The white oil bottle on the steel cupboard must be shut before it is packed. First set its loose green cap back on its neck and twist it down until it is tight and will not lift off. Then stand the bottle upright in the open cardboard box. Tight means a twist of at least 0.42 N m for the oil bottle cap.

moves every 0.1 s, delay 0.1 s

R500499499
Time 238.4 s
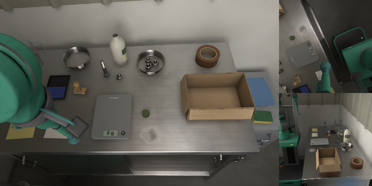C557 R444617298493599512472509404040e378569229

R501502506502496498500
R502505517505490495500
R504509530507483492500
R505513540510477489500
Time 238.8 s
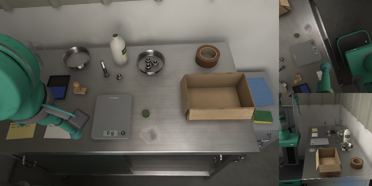C557 R444618303497599516483515403040e378569229

R506515545511474486500
R506514546511473484500
R506515547510473483500
R506515548509473483500
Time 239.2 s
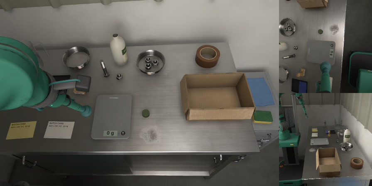C557 R446624320506596529520527406040e379569228

R506515548508473483500
R506515548508474484500
R506516548507474485500
R506515548505474486500
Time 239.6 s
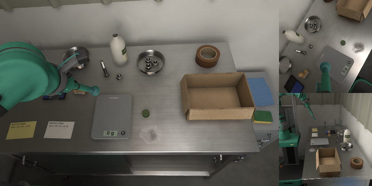C557 R448632345514588545566525429040e382569230

R507515548504474487500
R507515548504474487500
R507515547505474487500
R506515547505474487500
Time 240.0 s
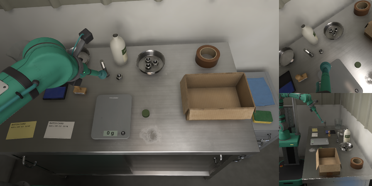C557 R450639366511583554592512462040e389570242

R506515547505474487500
R506516548506475486500
R505516547507476485500
R504516547508476485500
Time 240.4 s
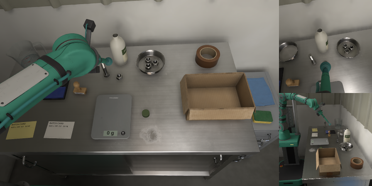C557 R452647387505578563600494500040e398573256

R504517546509477484500
R504517544510479484500
R503516541511480484500
R503515539511482484500
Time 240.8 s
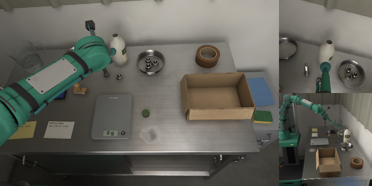C557 R453654408499569572590470530040e406579270

R502514534511485485500
R501511527509488488500
R501507518507492491500
R500502509
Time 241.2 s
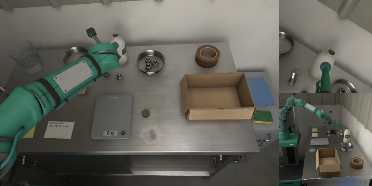C557 R454661422495560580574449543040e411587280

R499499501502499499500
R500498499
hold
R500501501
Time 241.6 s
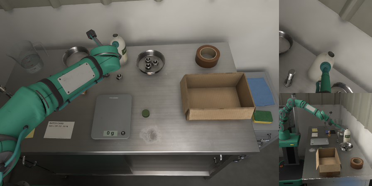C557 R454661423495558581572446543040e412588281

R499505506
R499509511
R499511513
R500510512
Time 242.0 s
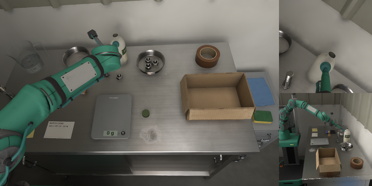C557 R454664427495558581572446543040e412590284

R499507511
R499504508500500500460
R499502505
R500501502
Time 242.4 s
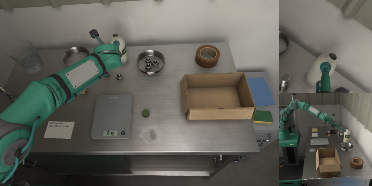C557 R453668431495558581572446543040e414594288

hold
R500500500
hold
hold
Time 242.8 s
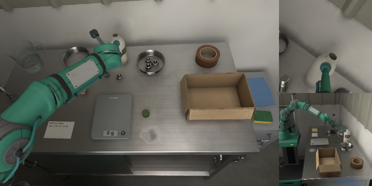C557 R453668432495558581572446543000e414594289

hold
hold
hold
hold
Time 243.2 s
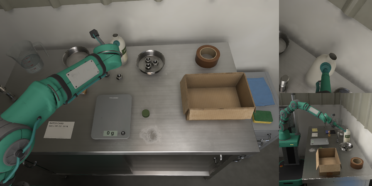C557 R453668432495558581572446543000e414594289

hold
R500499501
hold
hold
R500495501
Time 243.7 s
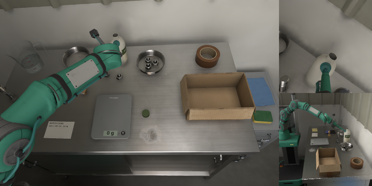C557 R453668432495558581572446543000e414594289

R500489500
R500480499
R502474497501501500500
R506472488501502500500
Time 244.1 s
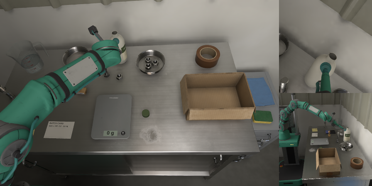C557 R453663431495558581573446543000e414593288

R511475479500503500500
R516483470500504500500
R520494463500505500500
R521499461500506500500
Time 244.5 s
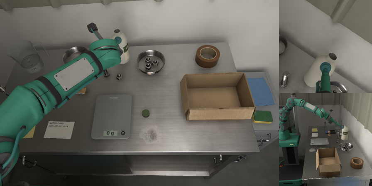C557 R459655421499558582575446539000e412587281

R521499461500506500500
R520501461499505500500
R520501461499505500500
R521501461500506500500
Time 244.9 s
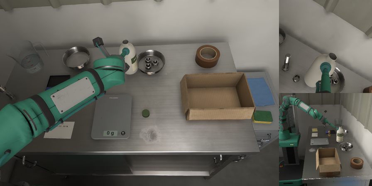C557 R469655404506558581578446533000e410583269

R521500461501506500500
R521501461500506500500
R520501462500506500500
R519505465500505500500
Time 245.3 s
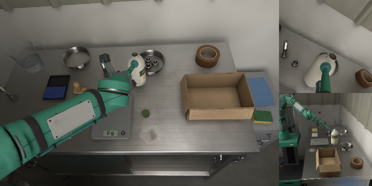C557 R478656387513557581580446525000e407580259

R517511469500504500500
R512517478500503500500
R507521488500503500500
R503521495
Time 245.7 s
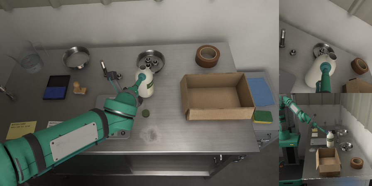C557 R485662375518556581581446520000e406580254

R501517498
R500510500
R500505501
R500503500
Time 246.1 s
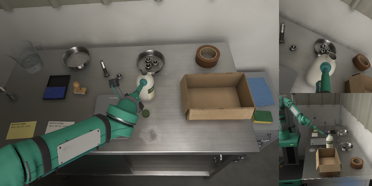C557 R485668374519556580582446519000e407582255

hold
hold
hold
R500504501500500500530
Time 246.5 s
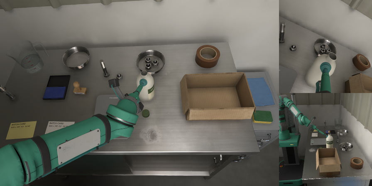C557 R485668374519556580582446519000e407582255

hold
hold
hold
hold
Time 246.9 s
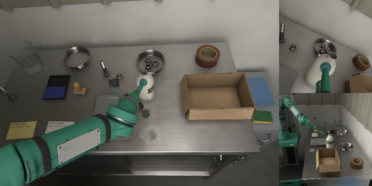C557 R485669374519557580582445519040e407582255

hold
R499498497
R498494492
R497489486497498498500
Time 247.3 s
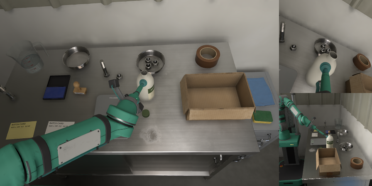C557 R485668373519556580582446519040e407582255

R495486482491495495500e490493489
R495487481487492493500
R496493485485491492500
R498498489483490492500
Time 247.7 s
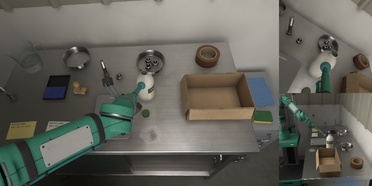C557 R483664367517564575576443531040e403579250

R498500490483489492500
R498502489481487491500
R497505488479485491500e507497513
R497509488478482492500
